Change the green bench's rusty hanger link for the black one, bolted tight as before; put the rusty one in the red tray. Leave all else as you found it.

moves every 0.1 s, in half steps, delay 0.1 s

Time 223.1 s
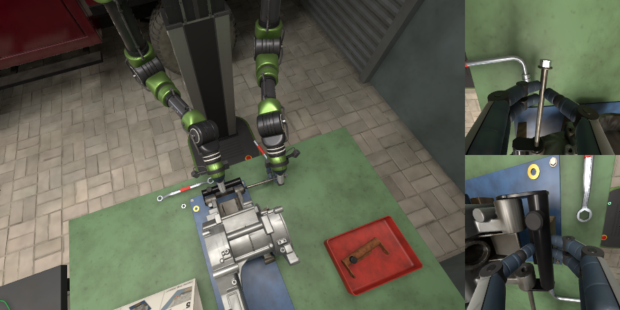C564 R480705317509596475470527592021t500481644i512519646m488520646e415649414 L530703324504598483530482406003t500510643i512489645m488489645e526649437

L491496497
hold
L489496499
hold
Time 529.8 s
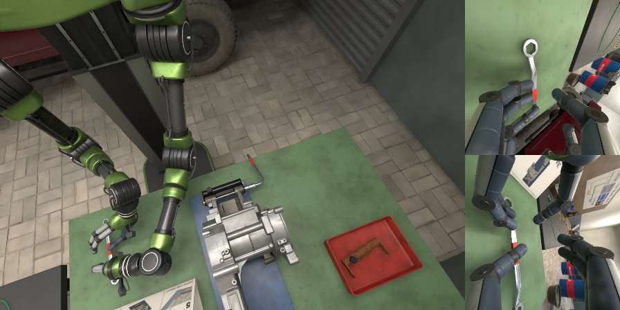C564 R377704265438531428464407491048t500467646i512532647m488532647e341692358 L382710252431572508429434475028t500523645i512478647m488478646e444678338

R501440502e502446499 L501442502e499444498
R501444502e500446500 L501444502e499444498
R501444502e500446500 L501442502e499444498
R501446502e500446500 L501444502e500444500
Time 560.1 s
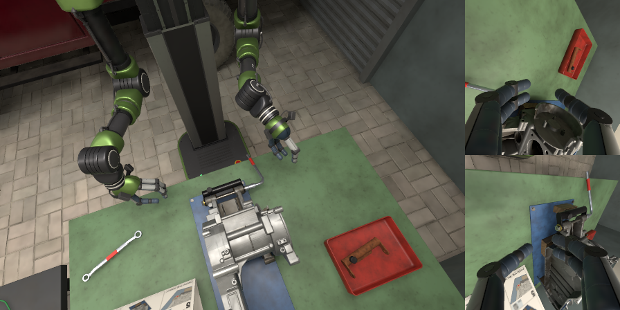C564 R429684303563578494573444538030t500476646i512523646m488523646e403649397 L537671331538580454551440438038t500528645i512473647m488473647e508647453

hold
L469520493504508499500
L438542483510516499500
L404566473514526498500
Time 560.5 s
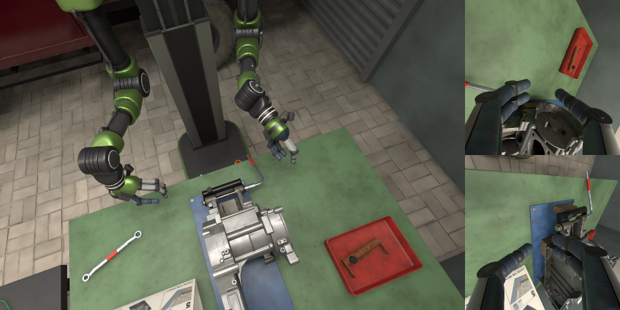C564 R428684303563578494573444538030t500476646i512523646m488523646e403649397 L535673330537581454550441436038t500528645i512473647m488473647e508647453

L387578468518530499500
L381582468518532499500
L386578468518530499500
L402566474514526498500
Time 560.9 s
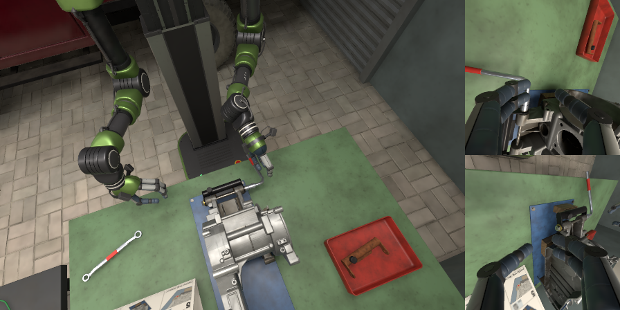C564 R429684303563578494573444538030t500476646i512523646m488523646e403649397 L517686325531585457537447424038t500528645i512473647m488473647e510648448

L423552482510522499500
L453530489506514500500
L476514497
hold
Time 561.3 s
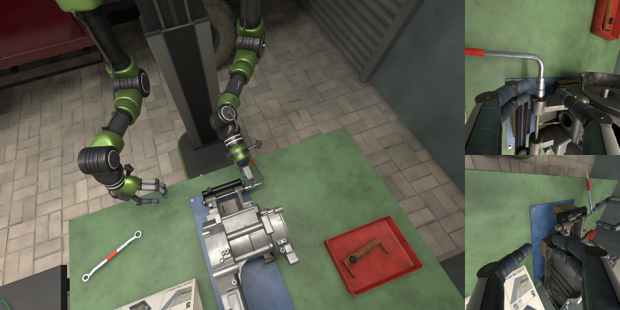C564 R428684303563578494573444538030t500476646i512523646m488523646e403649397 L505694321527587459527452417038t500528645i512473647m488473647e510649442

hold
L501500502
hold
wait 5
L504508499
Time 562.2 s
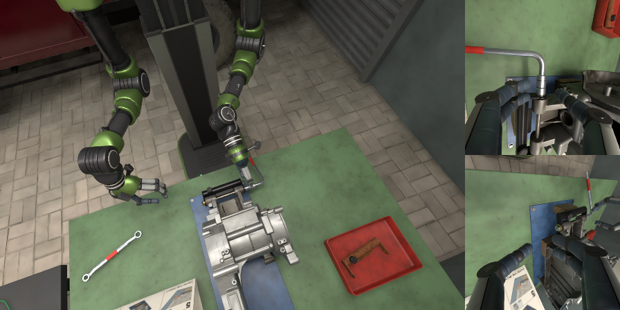C564 R428684303563578494573444538030t500476646i512523646m488523646e403649397 L504694321527587459527452417038t500528645i512473647m488473647e510649441

L506518494
L511528488
L512534486
L512536486
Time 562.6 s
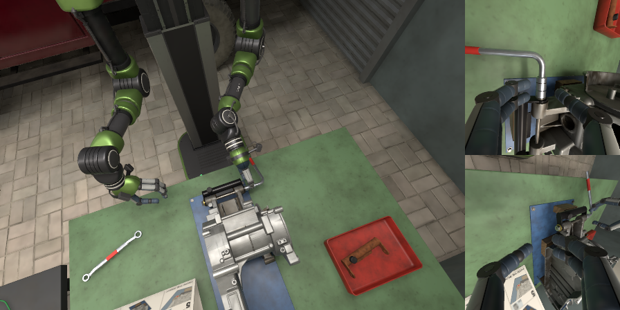C564 R428684303563578494573444538030t500476646i512523646m488523646e403649397 L505697320527587459527452417038t500528645i512473647m488473647e510649440

L510532486
L509526489
L506518492
L503512497
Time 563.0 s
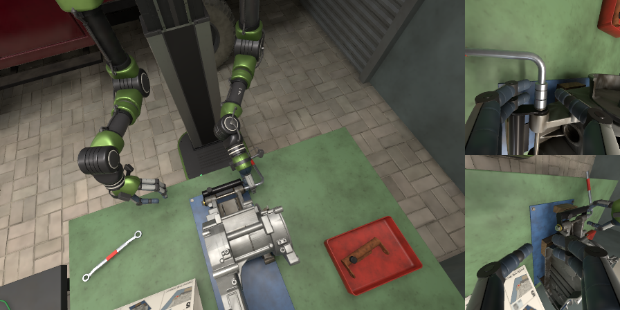C564 R428684303563578494573444538030t500476646i512523646m488523646e403649397 L507703317527587459527452417038t500528645i512473647m488473647e509649438

hold
hold
Lt500497500i500504500m500504500
Lt500496500i500505500m500505500
Li500505500
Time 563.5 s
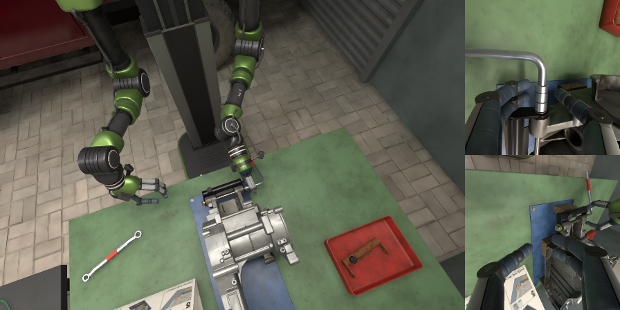C564 R428684303563578494573444538030t500476646i512523646m488523646e403649397 L507704317527587459527452417037t500528645i512474647m488474646e509649437

Lt500496500m500503500
Lt500494499i500505499m500505499
Lt500498500i500501500m500501500
Lt500495499i500505499m500505499
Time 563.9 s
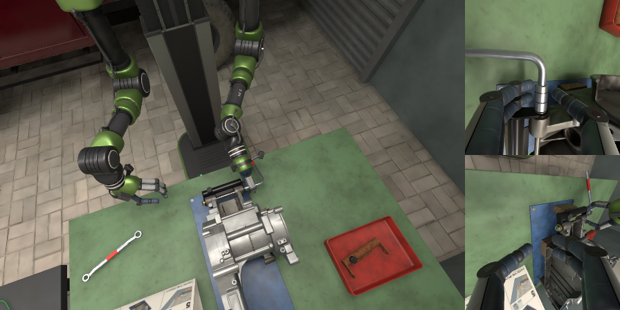C564 R428684303563578494573444538030t500476646i512523646m488523646e403649397 L507704317527587459527452417026t500522645i512479647m488479646e509649437

Lt500489496i500511497m500510497
Lt500481492i500517494m500515495
Lt500487494i500514495m500512496
Lt500502502i500501500m500499501
